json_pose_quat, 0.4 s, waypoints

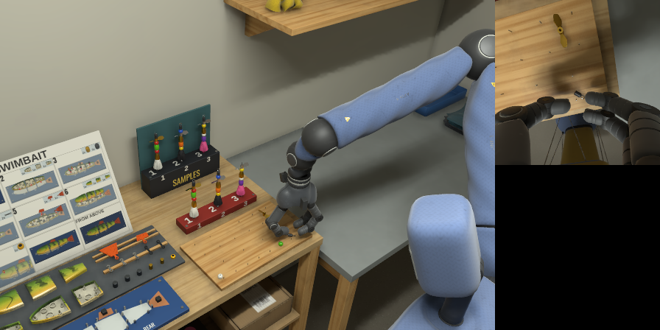R 581 -96 919, 0 -1 -100, -23 -97 1, 21, tips 0 -22 158, 15 21 160, -15 20 160. Base. Camera -211 671 1937, 65 -49 -59, -57 -82 5
{"arm": {"position": [0.581, -0.096, 0.919], "rotation": [0.004, 0.993, -0.114, 0.001], "gripper": 0.021, "thumb": [0.000, -0.022, 0.158], "index": [0.015, 0.021, 0.160], "middle": [-0.015, 0.020, 0.160]}, "base": [0.000, 0.000, 0.000]}

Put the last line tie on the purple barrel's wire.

{"arm": {"position": [0.581, -0.097, 0.894], "thumb": [0.000, -0.023, 0.158]}}
